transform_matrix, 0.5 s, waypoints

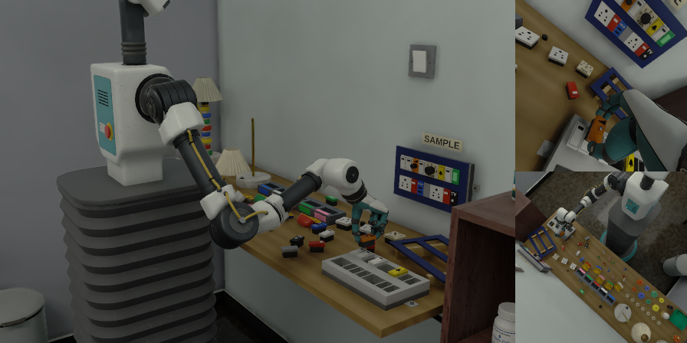R 476 -386 98, 0 0 -100, 100 -4 0, 43, tips 15 17 124, 24 75 125, 7 75 125, -10 43 56, -22 42 51. Base. Camera -540 -1443 682, 51 81 -27, 84 -54 -1
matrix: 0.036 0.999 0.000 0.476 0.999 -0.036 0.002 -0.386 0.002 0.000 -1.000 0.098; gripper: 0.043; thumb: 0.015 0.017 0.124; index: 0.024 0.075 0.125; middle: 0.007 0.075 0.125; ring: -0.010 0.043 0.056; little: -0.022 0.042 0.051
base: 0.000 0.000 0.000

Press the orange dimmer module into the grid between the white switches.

matrix: 0.002 1.000 -0.001 0.468 1.000 -0.002 0.002 -0.413 0.002 -0.001 -1.000 0.084; gripper: 0.028; thumb: 0.016 0.036 0.121; index: 0.023 0.065 0.124; middle: 0.006 0.065 0.122; ring: -0.011 0.042 0.056; little: -0.022 0.042 0.050
